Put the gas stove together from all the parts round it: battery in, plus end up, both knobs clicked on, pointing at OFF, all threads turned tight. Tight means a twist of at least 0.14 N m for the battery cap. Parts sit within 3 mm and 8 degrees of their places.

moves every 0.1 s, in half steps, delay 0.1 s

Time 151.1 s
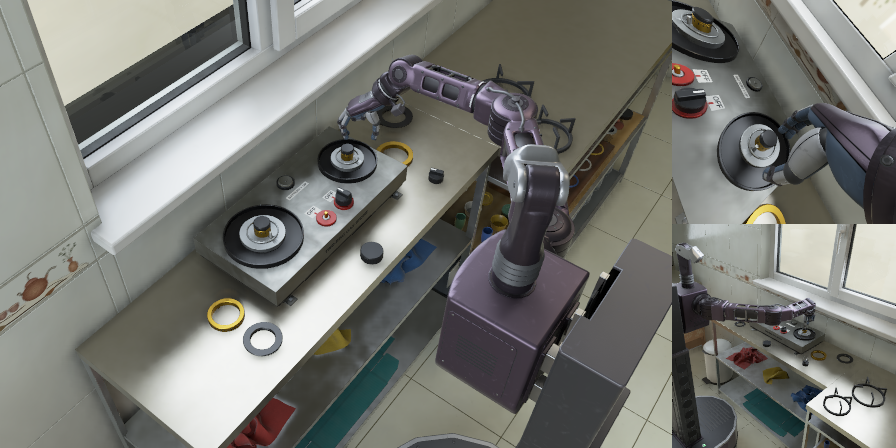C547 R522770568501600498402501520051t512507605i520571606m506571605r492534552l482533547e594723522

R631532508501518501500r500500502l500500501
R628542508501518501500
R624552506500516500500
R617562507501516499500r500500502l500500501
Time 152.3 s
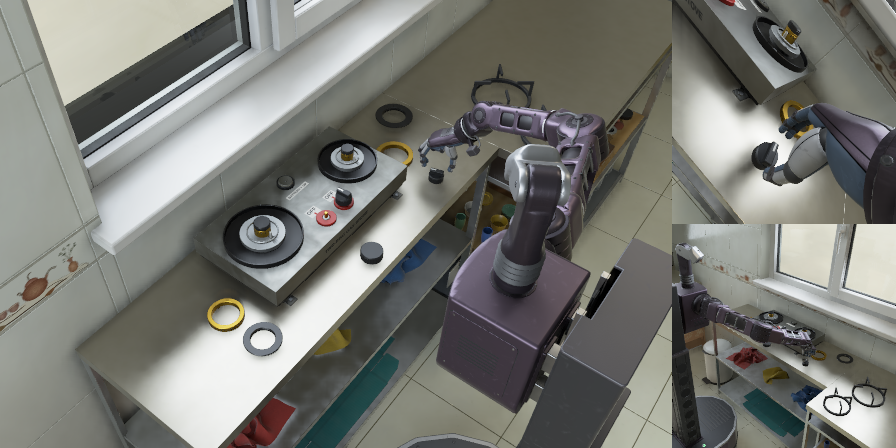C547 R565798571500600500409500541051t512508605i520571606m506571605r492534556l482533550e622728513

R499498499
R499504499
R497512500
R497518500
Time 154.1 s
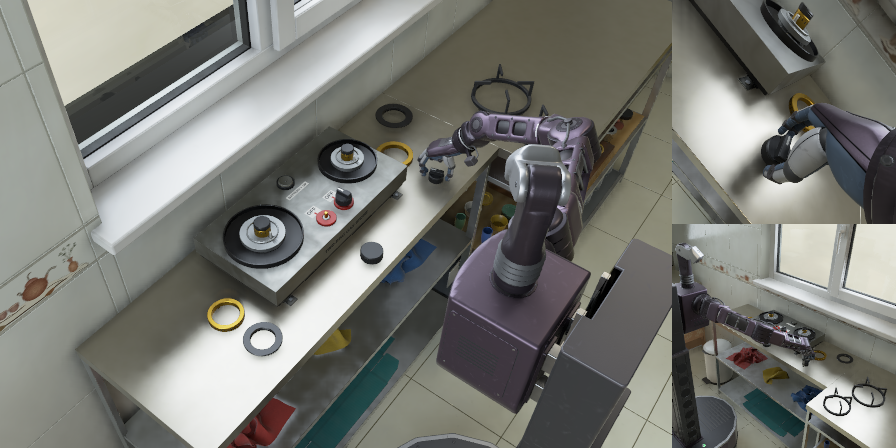C547 R565806571500600500408500540043t513511605i520567606m506566605r492534556l482533550e619731515

Rt500504500i500495500m500495500
R500498497t500504500i500495500m500495500
Rt500504500i500494500m500495500
Rt500505500i500494500m500494500
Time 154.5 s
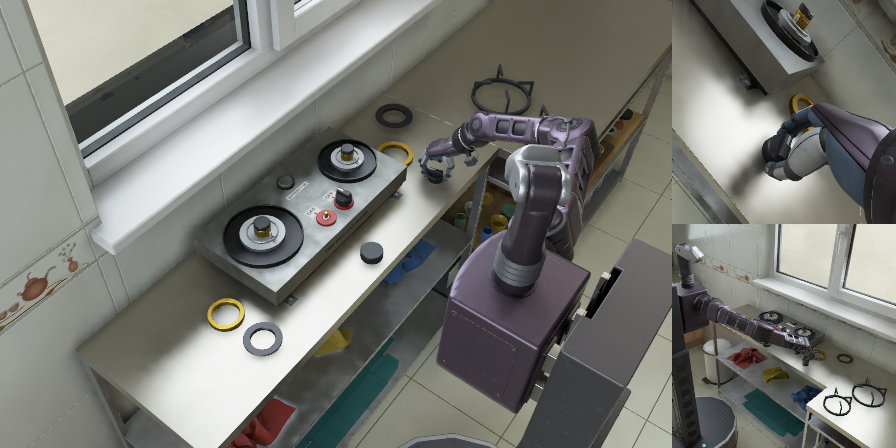C547 R565806571500600500408500540035t513515605i520562606m506562606r492534556l482533550e619731515

Rt500500499i500494500m500499500
Rt500507499i499497499m499497499
Rt501519496i499493498m499493497r500500498l500500498
Rt503528493i498490497m499489496l501500498
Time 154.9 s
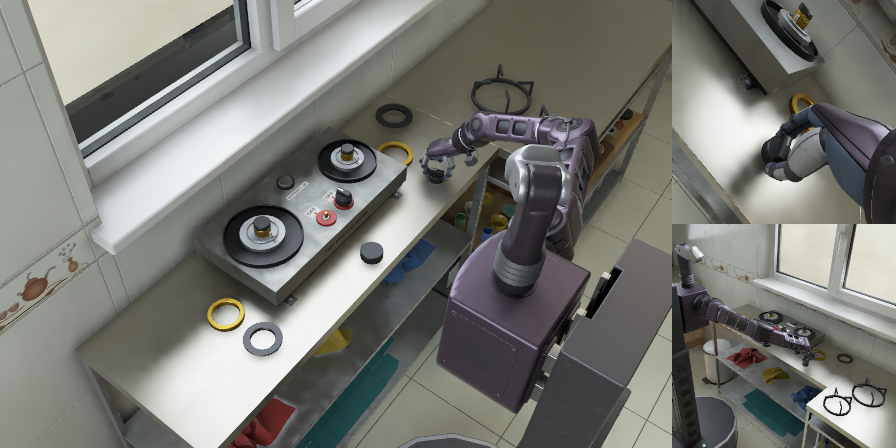C547 R565806571500600500409500540031t512515605i520559606m505559605r492534555l482533550e619731515

Rt502522495i499491498m500491497r500500497
Ri499489497m500490496l501501498
Rr500500498
R497484497500502500500r500500498l500500498
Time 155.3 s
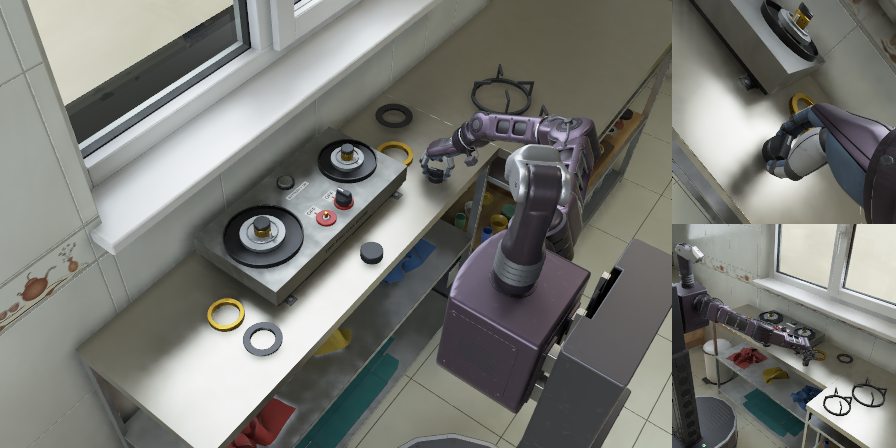C547 R565806571500600500409500540030t513517605i520559605m505559605r492534553l483534547e619731515

R495460494
R482432486501504499500t502522494m500490497r500500498l500500498
R463412471500506500500
R447404459500508500500
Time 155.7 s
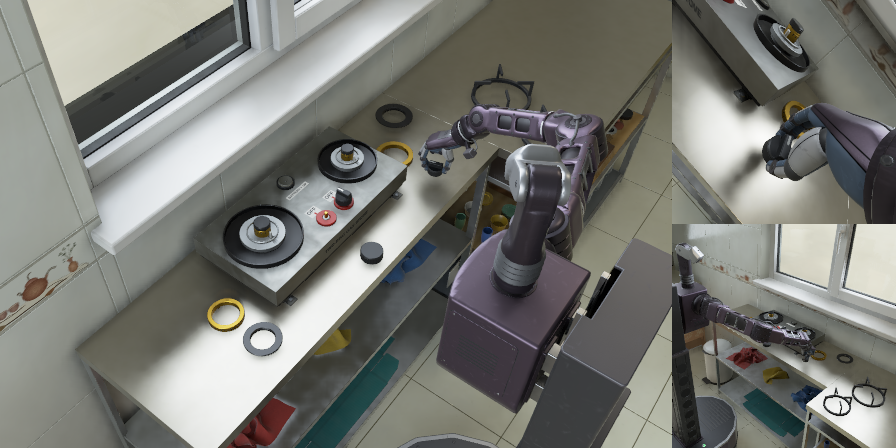C547 R561794569500600500410500543030t513517605i520559605m505559605r492534550l482534545e623727513

R436408450500510500500t502524493i498489497m500489496r500500498l500501498
R428416444500510500500t502527492i498487497m500487496
R421426439500512500500t503529490i498486496m499486495r500501498
R414440435500512500500l500501499
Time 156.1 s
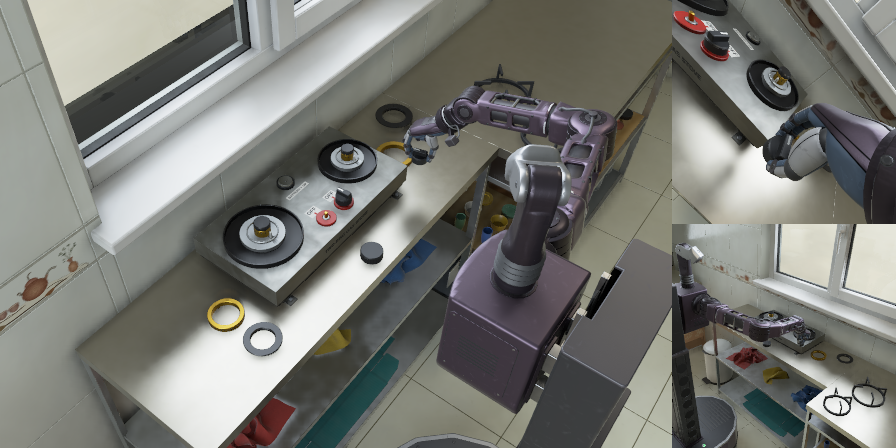C547 R548778559500600501413500549029t512517605i520559605m506559605r492534548l482535543e624724513

R407458430499512501500r500501499
R405476427499512501500i498485496r500501499
R403490426499512501500e436498528
R403496426500512500500e426494526
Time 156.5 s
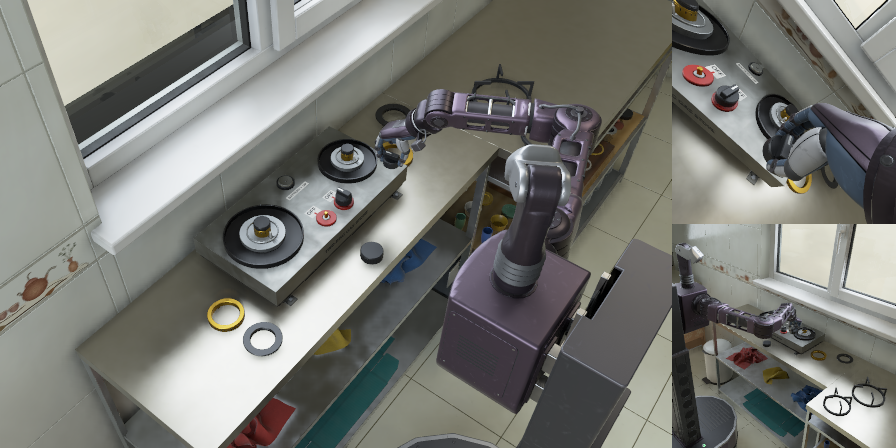C547 R529772545500600500417500556029t513518604i520559605m504559605r492535547l482535543e614725517

R401498423500512500500
R402500424499512501500
R402504424499510501500
R407512427500508500500
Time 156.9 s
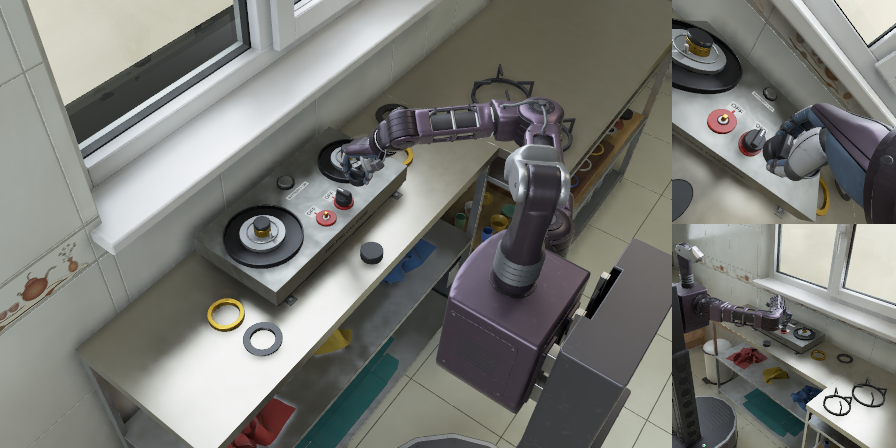C547 R512772532500600500421500562029t513518604i521559605m504559605r492535547l482535543e601724521

R417526435500508500500
R439538453
R467544473500504500500t501520494i498489497m501489496r499501499
R491536490t501520495
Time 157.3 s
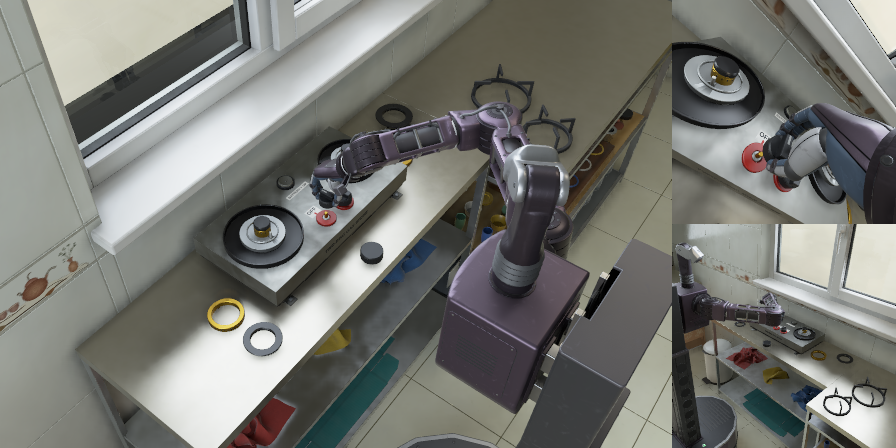C547 R497777521500600500424500565029t513518604i521559605m504559605r492535547l482535543e582728522

R500520497
hold
hold
hold
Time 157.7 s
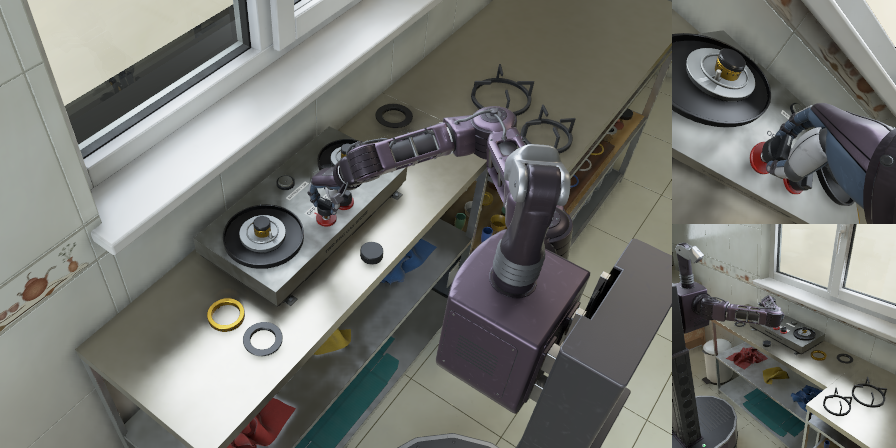C547 R497781521500600500425500566030t512516605i520558605m506559605r491536547l482535543e580730521

R502500496500502500500t503525493i498488497m499489496
R502504496499504501500m499488496
R502508496499506501500
R500510497
R500508497e497498500
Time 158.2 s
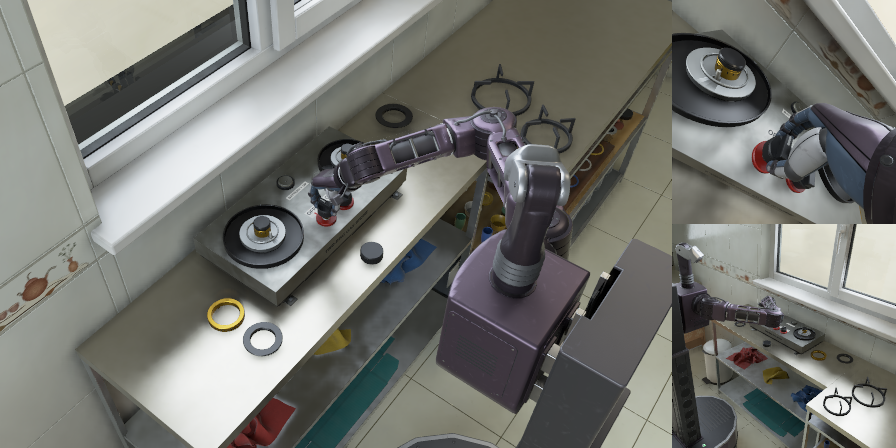C547 R497782520500600499427500568029t512517605i520558605m505559605r491536547l482535543e580731521

R500508497
R500508497
R500510497
R500510497
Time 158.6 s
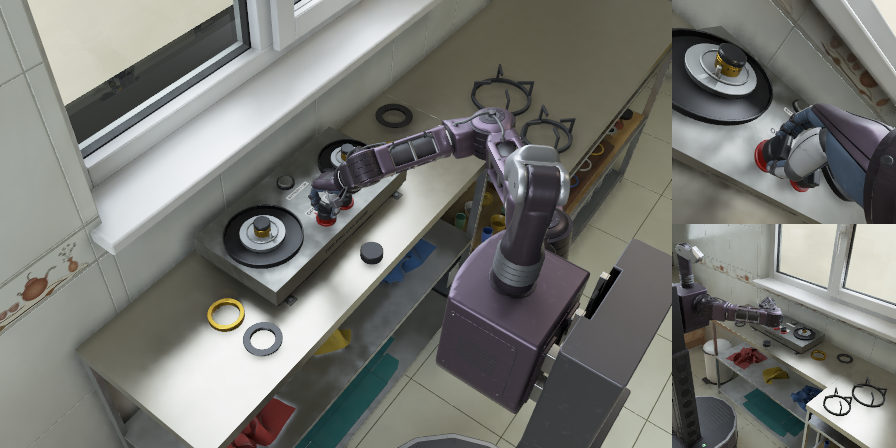C547 R497784520500600499427500568029t512517605i520558605m505559605r491536547l482535543e580731521

R500508497
R500510497
R499510499t504525493
R500514500t504529491i498486496m500486495
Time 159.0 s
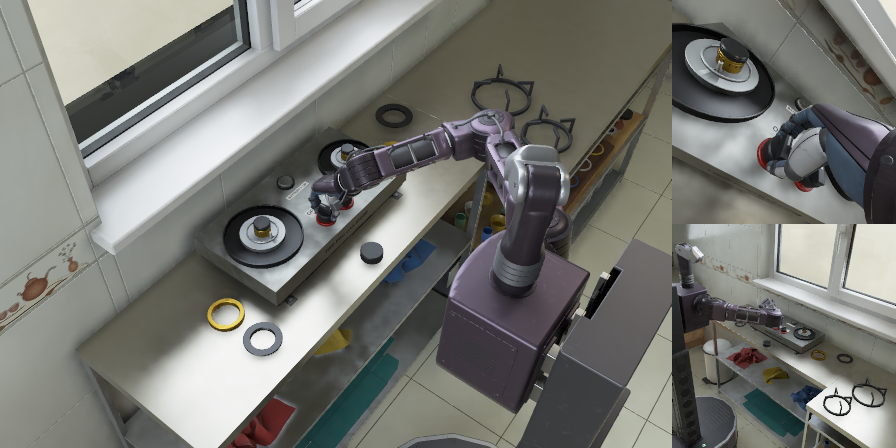C547 R497786520499600500427500568029t512517604i520558605m505559605r491536547l482535543e580732521

R501518499t505532488i498485495m500485494
R501522499t505535487i498483495m499484494
R500528497m499484494
R501530499t504534487
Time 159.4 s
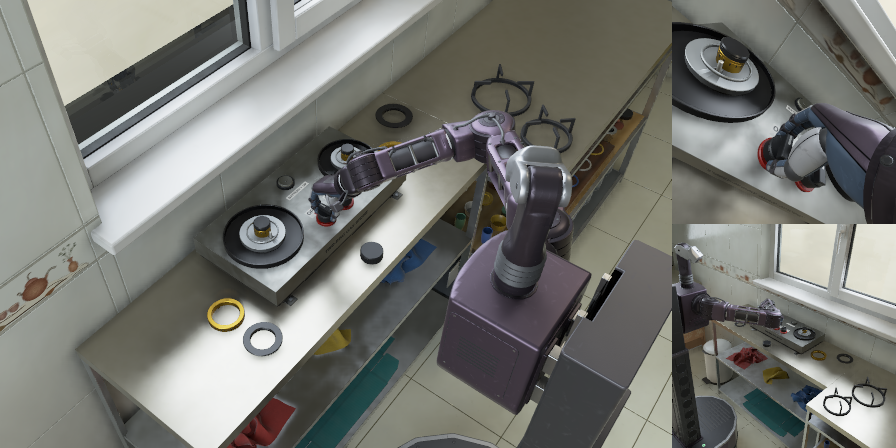C547 R497786520499600500427499568028t512517604i520558605m505558605r491536547l482535543e580733521

R500534500
R500538500
R501542499
R494502503500500500500
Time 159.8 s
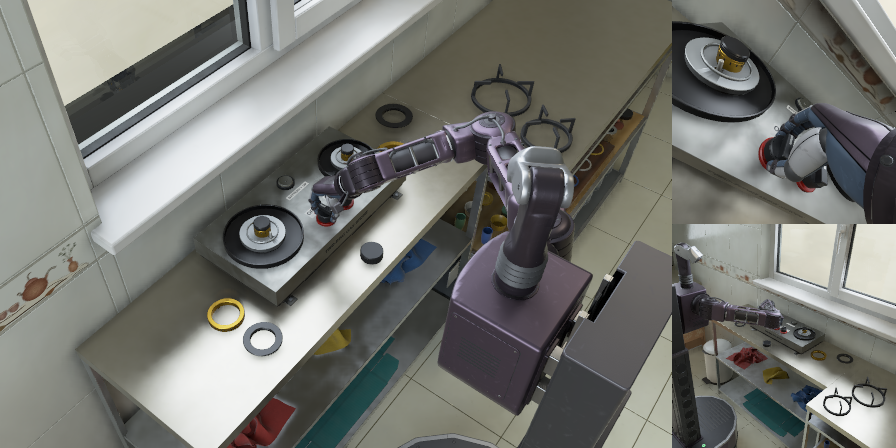C547 R497787520498600500427498568028t512517604i520557605m505558604r491536547l482535543e580733521

R494502503499500499500
R494504503
Ri498487495m500487495
hold
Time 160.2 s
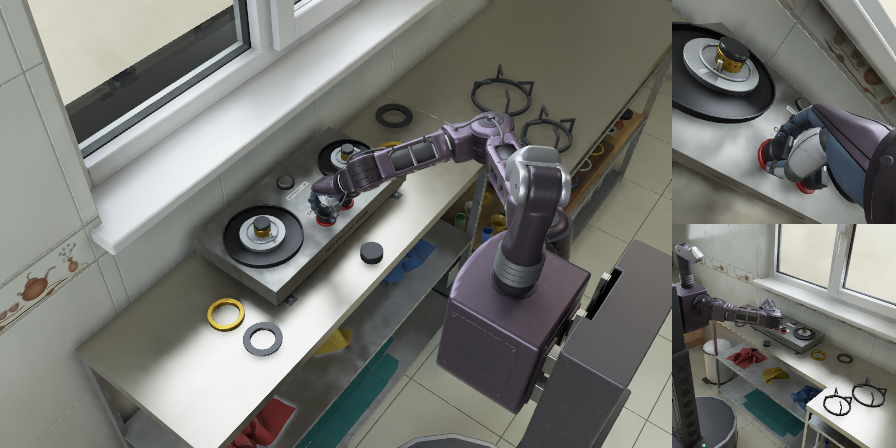C547 R496787521498600500427499568028t513516604i520556605m505557604r491536547l482535543e580733521

hold
R497500500
hold
hold
hold
R499500499
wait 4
R499500499
hold
hold
hold
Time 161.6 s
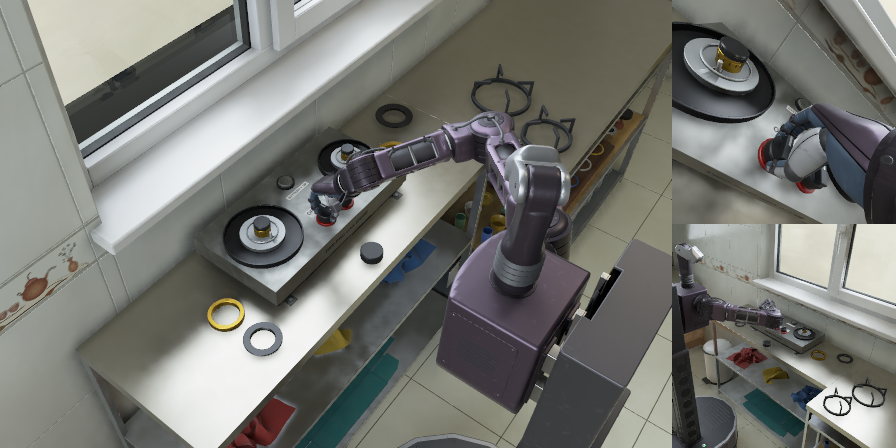C547 R496787520498600500427499568028t513516604i520556605m505557604r491536547l482535543e580733521

R497502500t502523494i499492498m500491497
R497504500t500504500i500499500m500498500
R497506500t500498500i500502500m500502500
R497502500t500497500i500504500m500504500
R499478499t500494499i500508500m500509500r500499501l500499501
R497450497t500491499i500512500m500513500l501498502
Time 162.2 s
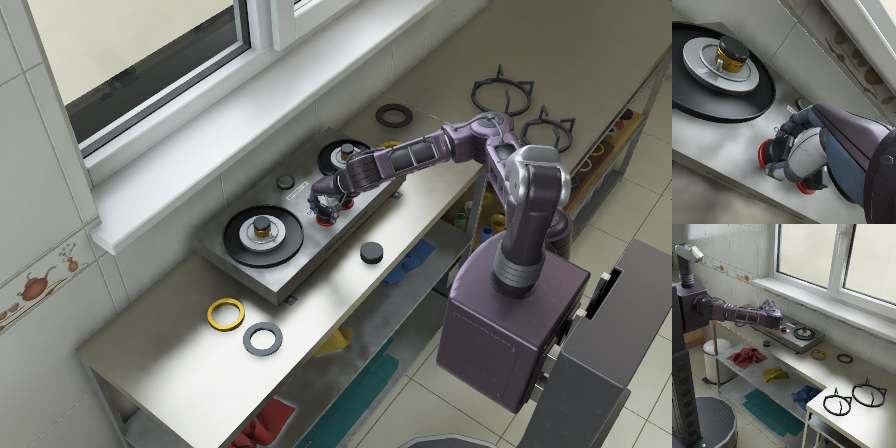C547 R496787521499600500427499568035t513512605i520559605m505560604r491536547l482535543e580733521

R490434482500496500500m500509500r500498505l501498505
R478436463500492500500t500497500i500506500m500505500r500499504l500499503e479468500
R455456433501488499500t500502501m500501501r500501504e446462494
R438480408501486499500r500500504l500500501e421458488
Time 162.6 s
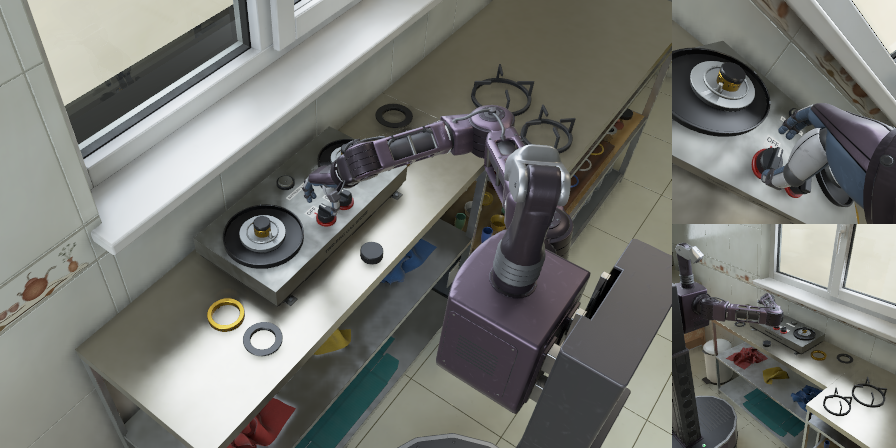C547 R493775517498600500424499566053t513505604i520570605m505570604r491534551l482533546e575727521

R426502391501482499500r500499504e405470478
R423514391500480500500l501500501e402482470
R423522394499478499500l500500501
R422528398500478500500l500500501e403500455
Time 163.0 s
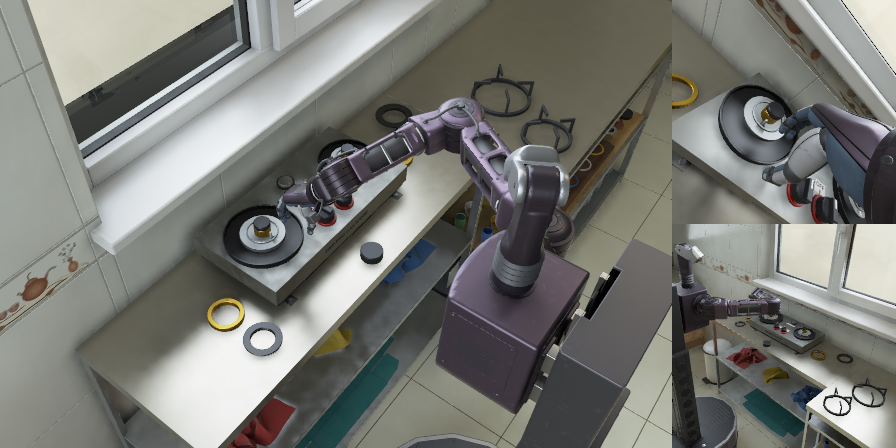C547 R480775499499600500418499557050t513507605i520570605m505571605r491534555l482533547e560723517

R417536402500478500500l500500501e405510446
R412540412500478500500l501500501
R408546422500480500500l501500501
R406552432500480500500
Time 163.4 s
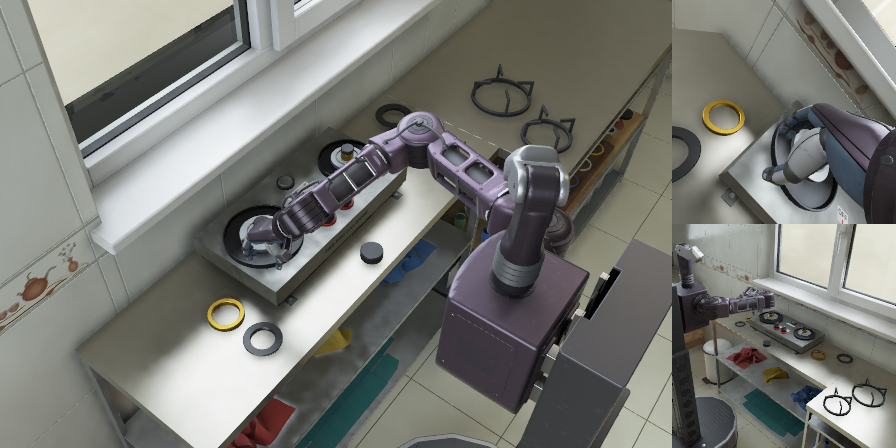C547 R462783478500600500409500542050t513508605i520570605m505571605r491533555l482533549e537726503

R414562443500482500500l500500501
R429570457501486501500
R459566475500492503500
R482554489500496503500
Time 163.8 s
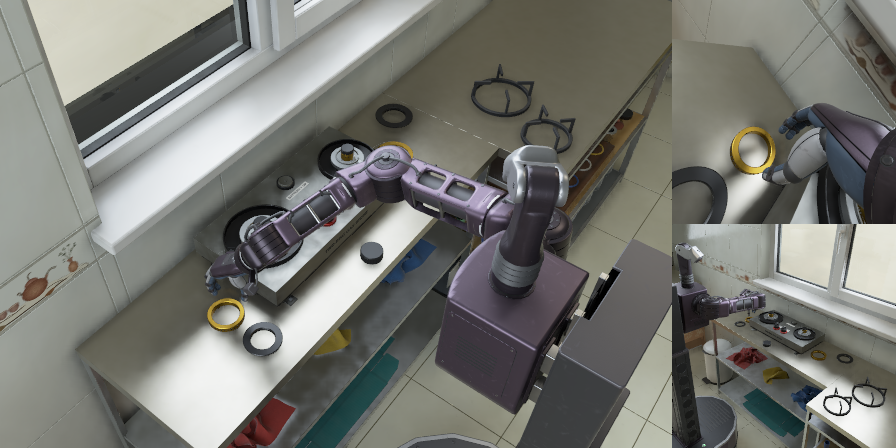C547 R445796468501600500405501532050t513508605i520570605m505571605r491533555l482533549e526736490

R497530500
hold
hold
hold
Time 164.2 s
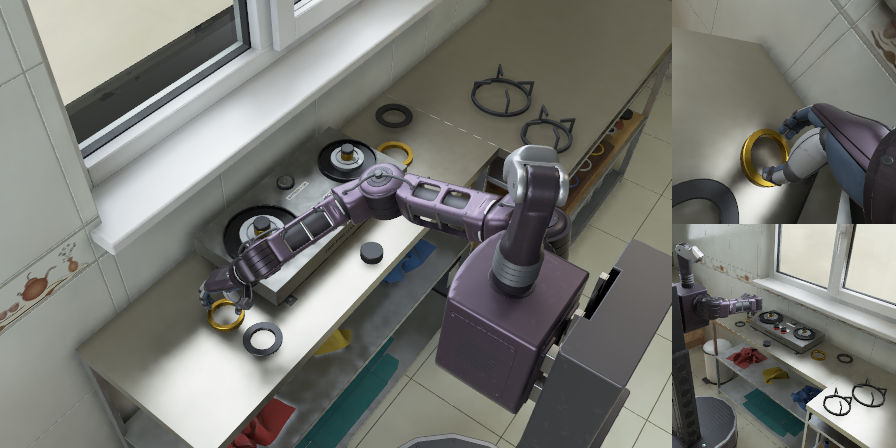C547 R444801467500600500405500531050t513508605i520570605m505571605r491533555l482533550e526739489

hold
hold
R501500501
hold
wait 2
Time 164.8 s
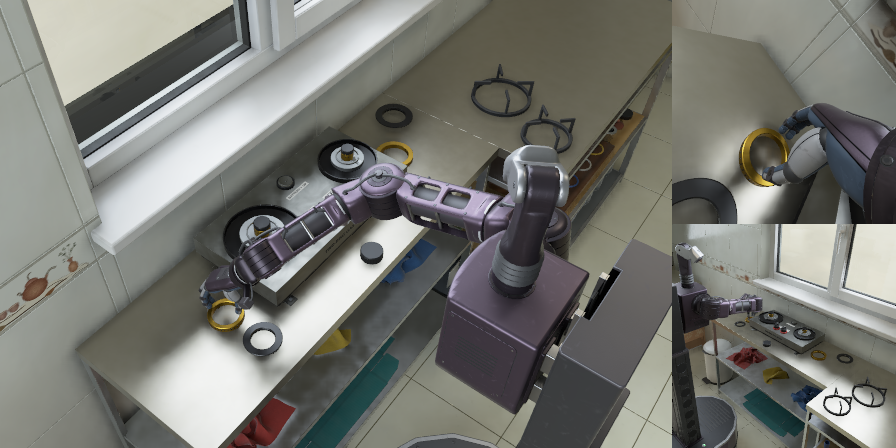C547 R444801468500600500405500531050t513508605i520570605m505571605r491533555l482533550e526739489

hold
Rt500496500i500507500m500503500r500500501
Rt500483498i499520496m500513498r500501512l501499506
Rt498471492i498531490m499524494r498522536l499505524
Rt500467485i498531486m499531489r497558538l495533538
Rt500476486i498522488m498527488r497570522l490564522
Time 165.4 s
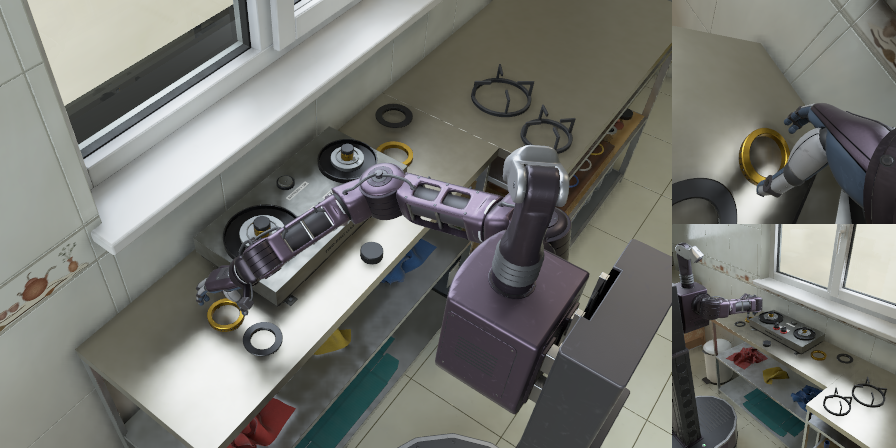C547 R444801468500600500405500531080t512481599i518599597m504593601r490551590l481537574e526739489

Rm499518490r500558499l492565500
Ri500504497l498544482
Rt501498498r501512493l501517485
Rt500502502i500494505m500494505r500495505l503494505
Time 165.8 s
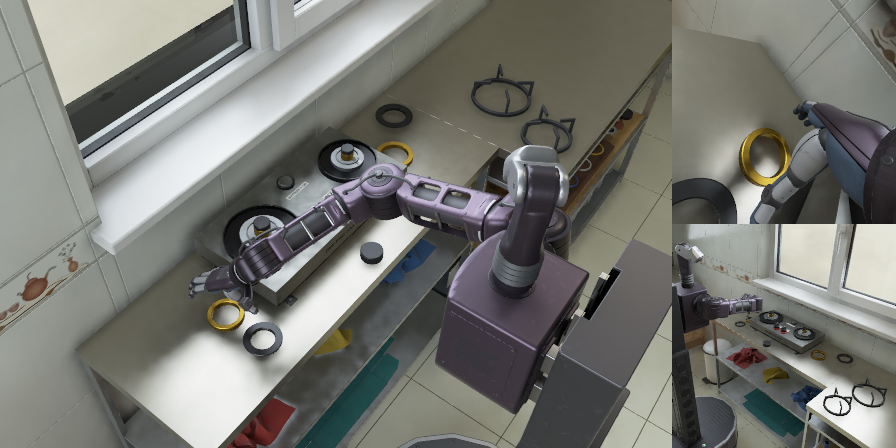C547 R444801468500600500405500531080t512469590i518610590m503610591r489608589l474603573e526739489

R502500496t500510508i500488509m500488509r500489509l502489510
R503502494501498499500t500511509i500488509m500488509l501489510
Rt500510507i500487508m500488508r500487508l500494504
R502502496i500491505m500490506r500493504
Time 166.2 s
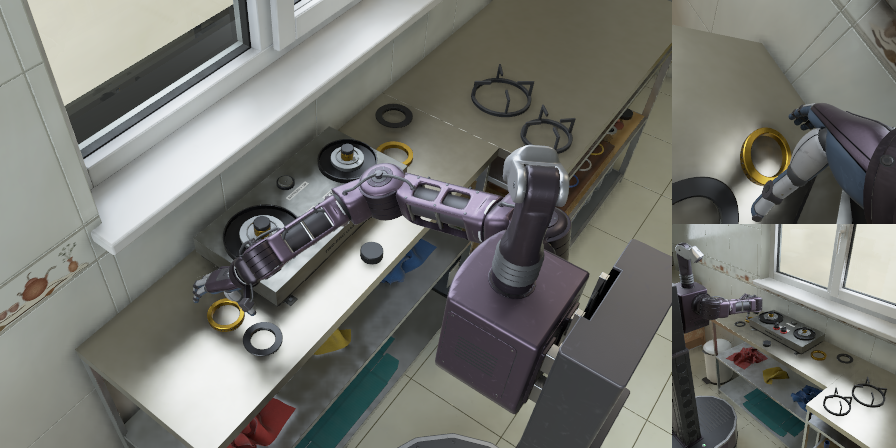C547 R445802467500600500405500530080t513479598i518597600m503598601r489597599l476590584e526739489

R500502497t500505502i500495503m500495503r500494503
R500502497t500505503i500497502m500496502
R500504497t500505503i500500501m500499501
R502510496t500507502i500493503m500495502
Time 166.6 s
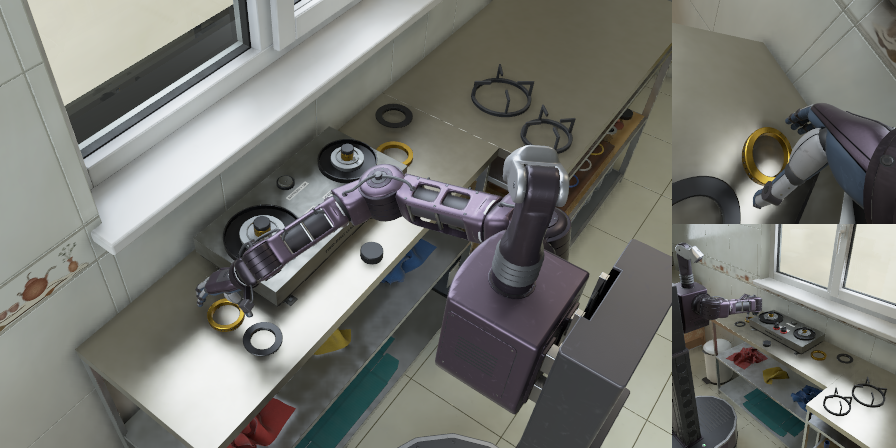C547 R444802467500600500405500530080t512485601i518592603m504591604r489591602l476589585e526739489

R502516496t500501501i500498501m500499501
R501520499t500501501
R501518499m500502499
R501514499
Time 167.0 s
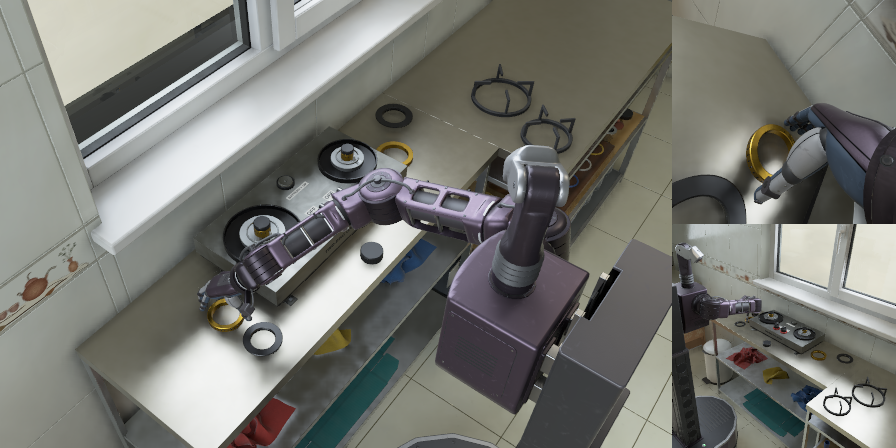C547 R445806467501600500405500530080t512487602i518590604m504590605r489591602l476589585e526742488

R500506497
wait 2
R501500499
hold
Rt500505502i500495502m500495501r500495501l500498502
hold
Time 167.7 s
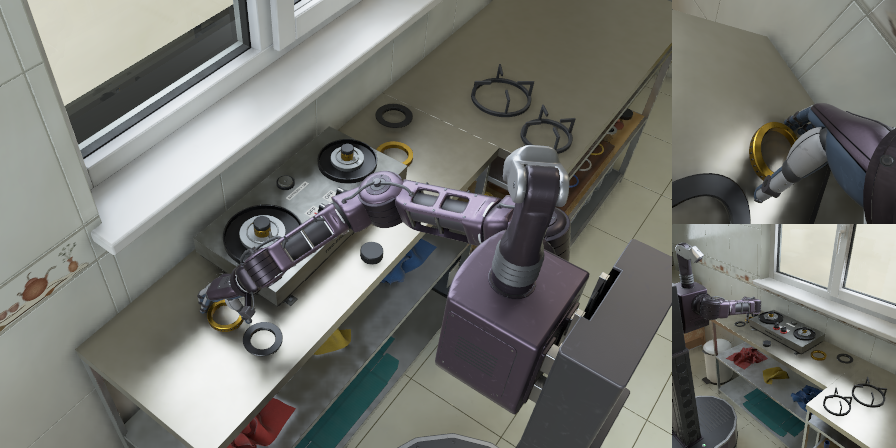C547 R445807467500600500405500530080t513488603i518590604m504591604r489591602l476589585e526743487

Rr500495500
Ri500496500m500494500r500496500l500497502
Rt500506500r500496500l500497502
Ri500497499m500495500r500495500l500496502
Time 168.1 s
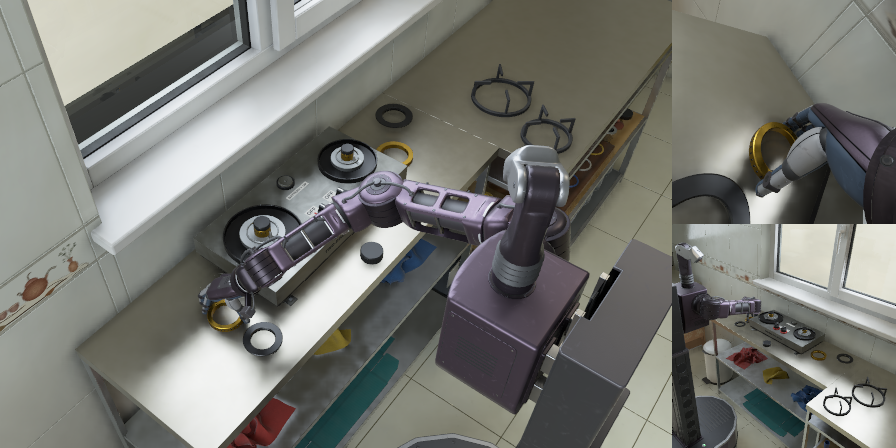C547 R445807467500600500405500530079t513493604i517583606m504586605r490585602l476586587e526743487

Rt500504500i500502500m500494500r500495500l501496502
Rt500498500r500495500
Rm500494500r500495500
Rt500507501i500496501m500499501r500498500l500496502
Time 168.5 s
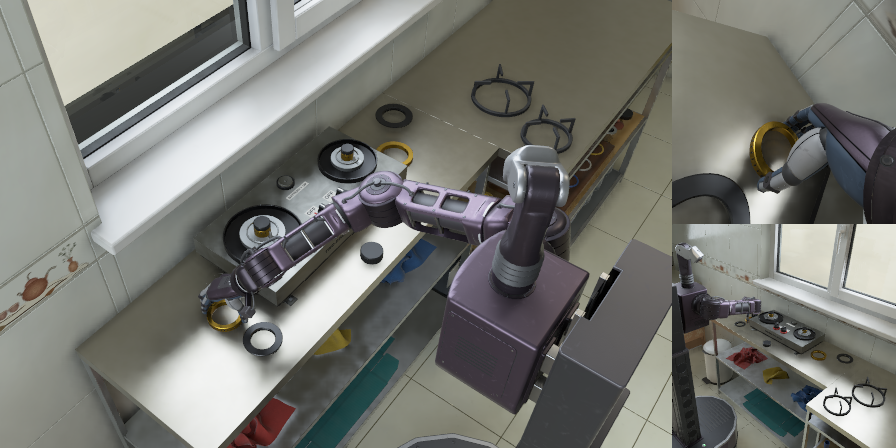C547 R445807467500600500405500530075t513496604i518585605m504582605r490579602l477582589e526743487

Rt500518501i500491501m500497501
Rt501526500i500487501m500495500
Rt501525500i500487501m500491500
hold
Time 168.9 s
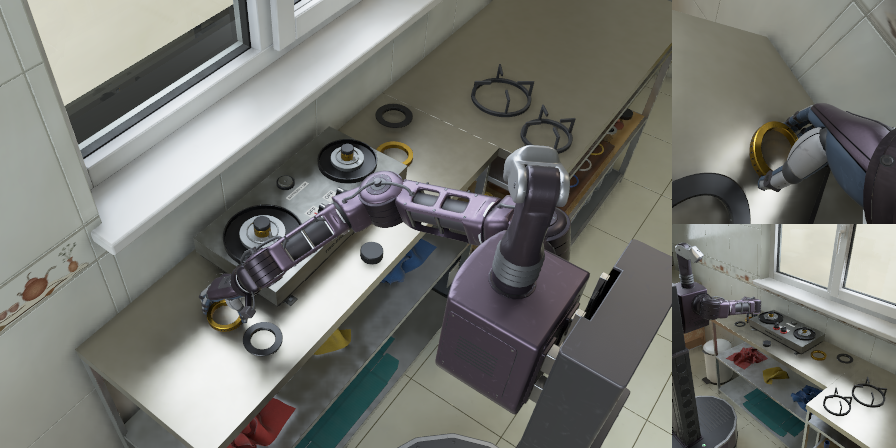C547 R445807467500600501405500530070t513499605i518583605m504582605r490577602l477578591e526743487

Rt500523500i499486502
R500484500
R500458500
R504424507
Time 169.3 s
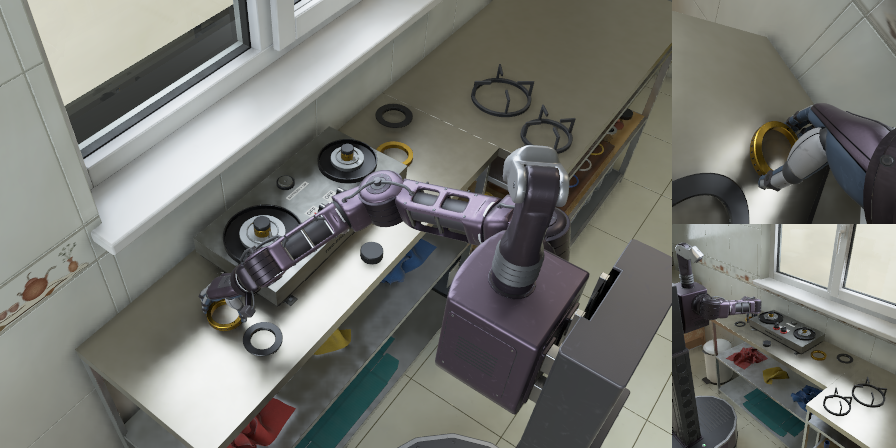C547 R445804467500600500405500530070t513499605i517583606m503582605r490577602l477578591e526741488

R515398519e514436539
R525386537e527428551
R536392551e541432557
R545406567e556442562
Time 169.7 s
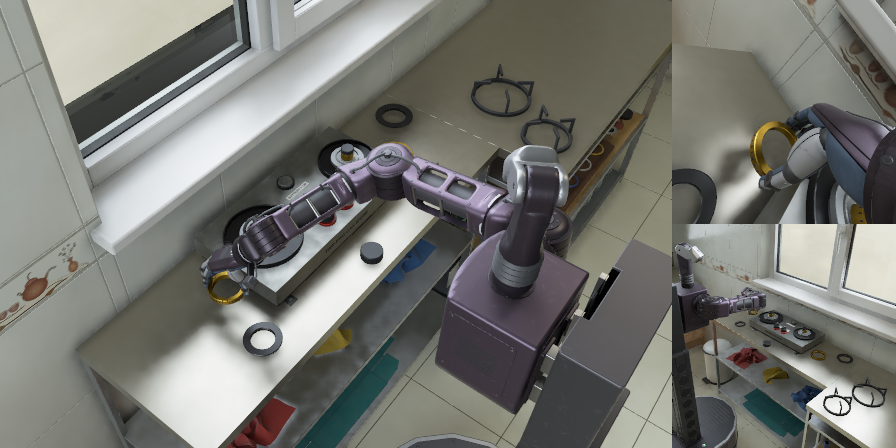C547 R449784474500600501405500530070t513499605i517582606m503581605r490577602l477578591e531728498

R554424581e567454566
R561444591
R566462600
R568474603
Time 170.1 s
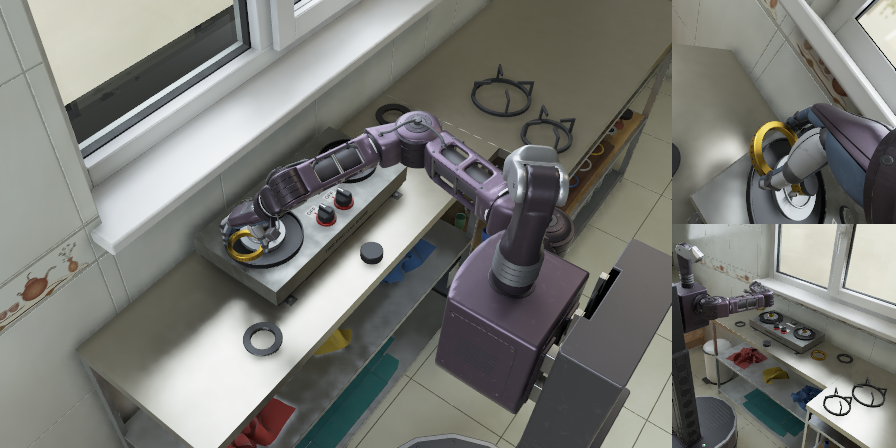C547 R461772492500600500405500530070t513499605i517582606m503581605r490577602l477578591e546722510

R567484601e587490545
R570492601e583492538
R571496603e583496533
R573498601e586500527
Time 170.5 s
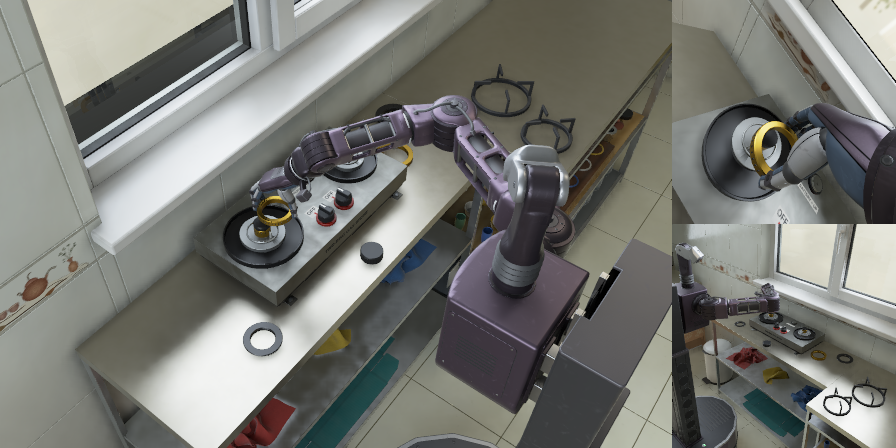C547 R473770510500600500405500530070t513499605i517582606m503581605r490577602l477578591e559720517

R571496600500502500500e578504521
R573498601e576504515
R573498599e569502511
R573498599
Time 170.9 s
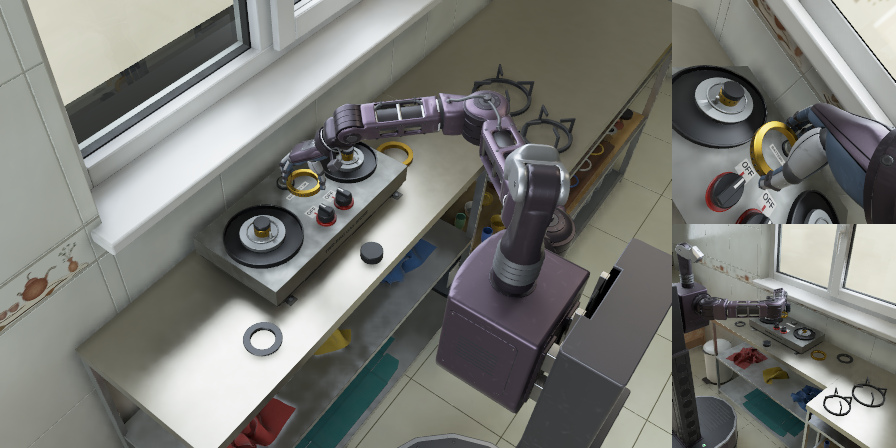C547 R487770531500600500405500531070t513499605i517582606m503581605r490577602l477578591e575721521

R571496600500500500500
R568498603
R567500604
R555508596
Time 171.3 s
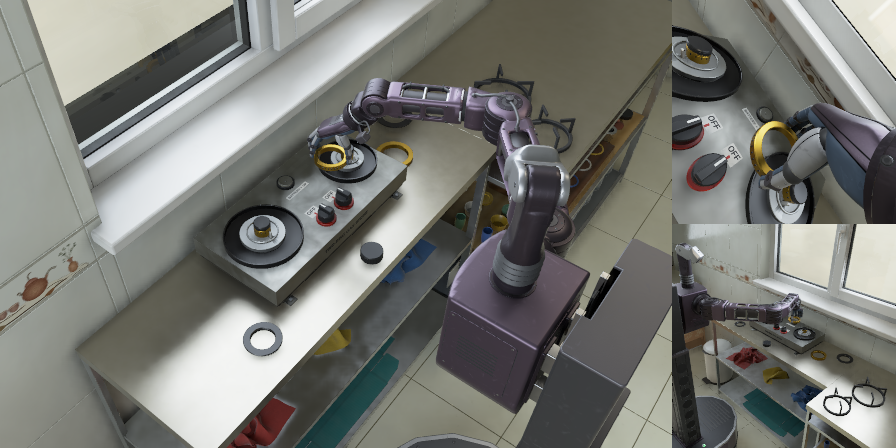C547 R503770554500600499405500531070t513499605i517582606m503581605r490577602l477578591e587723522

R540522583
R523536558
R510546529
R503538506
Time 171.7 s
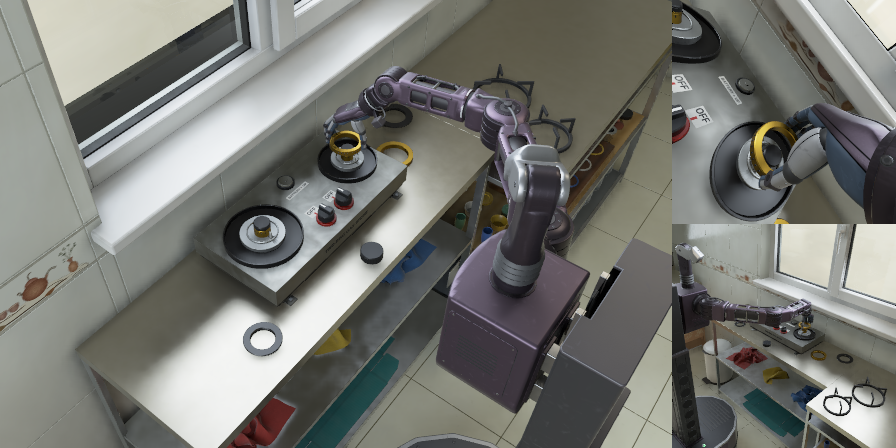C547 R509777567500600499405500531070t512499605i517582606m503581605r490577602l477578591e585727522

R501518499
R500502497
hold
hold
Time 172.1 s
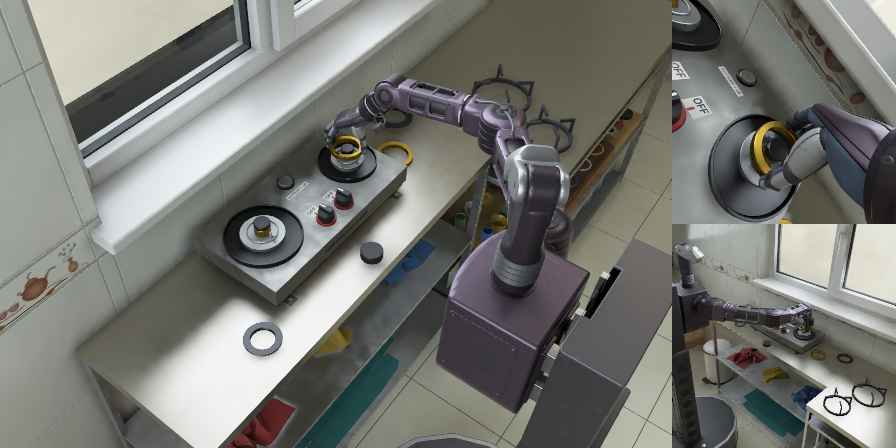C547 R509780567500600500405500531070t512499605i517582606m503581605r490577602l477578591e584729522

hold
hold
R500496494
hold
hold
R500496497
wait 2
R502498496
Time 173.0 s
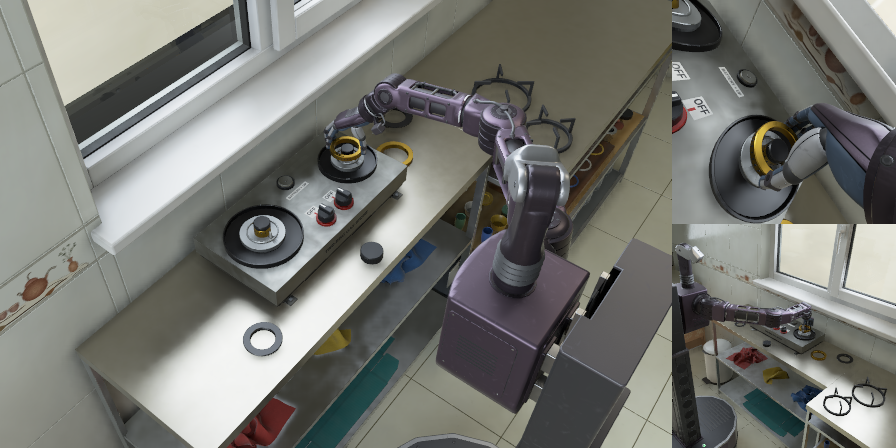C547 R509780567500600500405500531070t512499605i517582606m503581605r490577602l477578591e584729522

R504498496
R504500496
R503502497e504496499
R502504496e499496501
R500506497
